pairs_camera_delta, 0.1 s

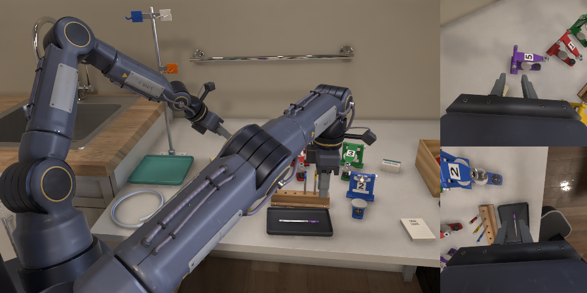R 247 102 888, 5 89 46, -16 46 -87, 24. L 11 -42 1191, 59 45 67, 58 33 -74, 34. Camera 615, -7 -89 -45

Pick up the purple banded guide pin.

R: position x=+2 y=+17 z=+8 rotation rx=-0.6 ry=-0.7 rz=-1.4 | L: position x=+0 y=+0 z=+0
